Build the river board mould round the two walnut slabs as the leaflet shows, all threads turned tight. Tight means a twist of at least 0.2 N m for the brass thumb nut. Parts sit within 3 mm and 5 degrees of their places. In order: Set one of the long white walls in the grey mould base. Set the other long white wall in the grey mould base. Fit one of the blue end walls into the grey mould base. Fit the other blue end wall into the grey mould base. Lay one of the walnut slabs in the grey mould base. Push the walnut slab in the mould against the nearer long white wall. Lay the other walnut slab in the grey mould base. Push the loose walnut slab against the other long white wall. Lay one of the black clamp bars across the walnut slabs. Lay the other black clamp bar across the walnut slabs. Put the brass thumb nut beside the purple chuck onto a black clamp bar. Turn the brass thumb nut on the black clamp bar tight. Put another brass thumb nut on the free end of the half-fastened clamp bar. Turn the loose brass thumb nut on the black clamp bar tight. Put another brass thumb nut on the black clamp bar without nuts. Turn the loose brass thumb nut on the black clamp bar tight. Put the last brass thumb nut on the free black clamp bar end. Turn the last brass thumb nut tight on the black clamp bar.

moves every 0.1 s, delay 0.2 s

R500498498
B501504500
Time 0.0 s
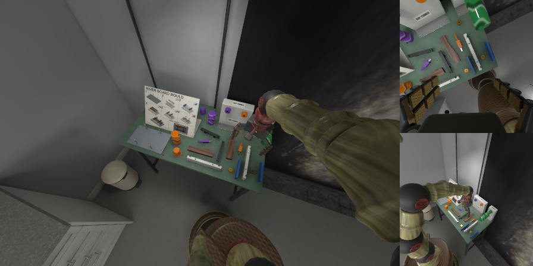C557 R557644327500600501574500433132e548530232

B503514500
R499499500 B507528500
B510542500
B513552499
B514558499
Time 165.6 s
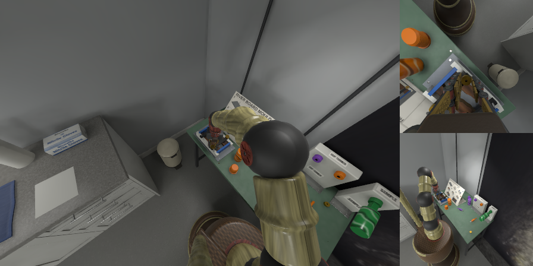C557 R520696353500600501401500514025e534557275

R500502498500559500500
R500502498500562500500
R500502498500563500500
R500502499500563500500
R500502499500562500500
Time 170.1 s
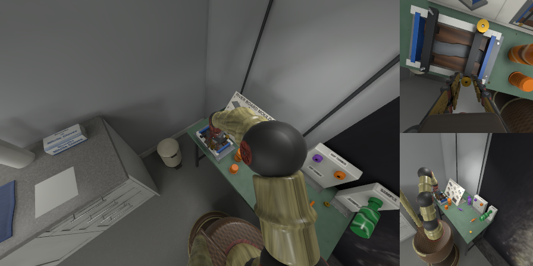C557 R521697353500600500593500463034e534558275

R500498499500438500500
R500498498500438500500
R500498498500438501500
R499498498500438501500
R500498499500438500500
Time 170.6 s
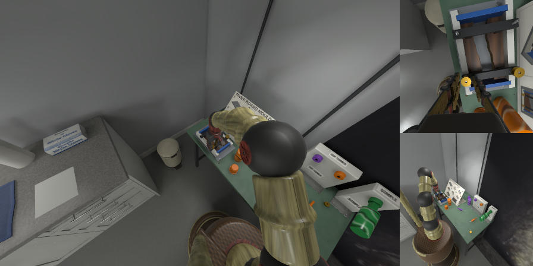C557 R521697353500600500574500567034e534557275

R500498499501438500500
R500498498501438500500
R500498498500438500500
R500498498500438500500
R500499499500438500500
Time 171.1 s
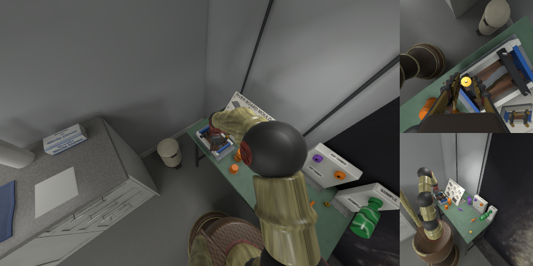C557 R520697353500600501471499596034e534557275

R500499498500438500500
R500498498500438500500
R500498498500442500466
R500498499500462500500
hold
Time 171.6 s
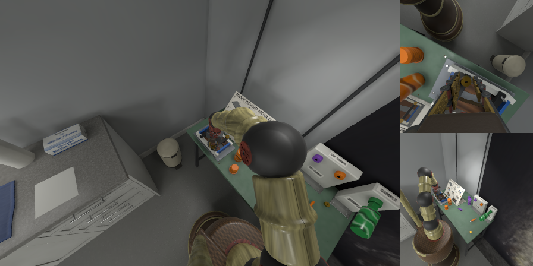C557 R520697353500600501402500518034e534557275

hold
hold
hold
hold
R500498498
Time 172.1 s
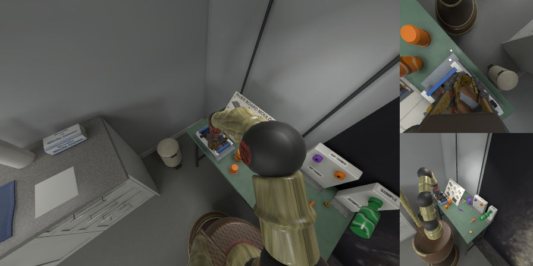C557 R520697353500600500400500505025e534558275

hold
hold
hold
hold
R500498498500524500500
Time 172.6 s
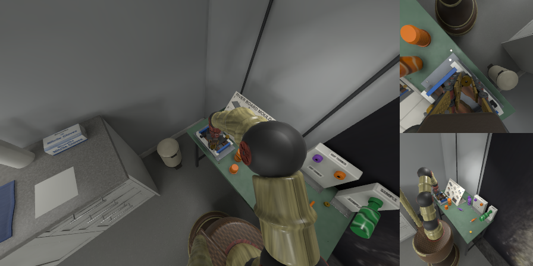C557 R520697353500600500400500505024e534557275

R500498498500549500500
R500498498500561500500
R500498498500562500500
R500498498500562500500
R500497499500562500500
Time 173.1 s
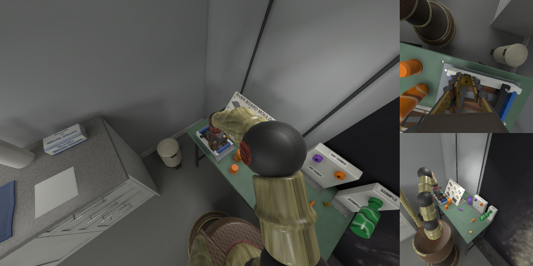C557 R520697353500600500433500574024e534557275

R500497499500563500500
R500497499500563500500
R500497499500562500500
R500497499500562499500
R500497499500562499500
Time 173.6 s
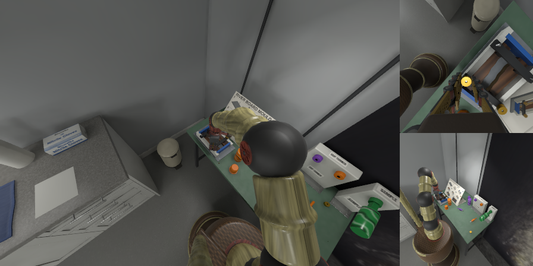C557 R520697353499600500538500592024e534557275

R500497499500562500500
R500497499501562500500
R500497499501562500500
R500497499501562500500
R500497499501562499500
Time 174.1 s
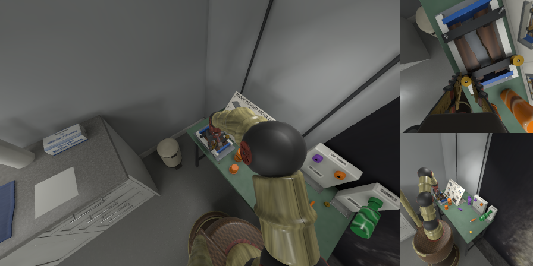C557 R520697353499600500600501506024e534558275

R500497499500562499500
R501497499500562499500
R501497499500562500500
R501497499500563499500
R501497499500563499500
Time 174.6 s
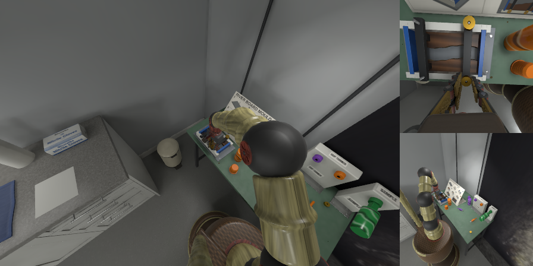C557 R521697353499600500549501413024e535558275

R501497499500562499500
R500497498500562500500
R500497498500562500500
R500497498500562499500
R500497498500558499510
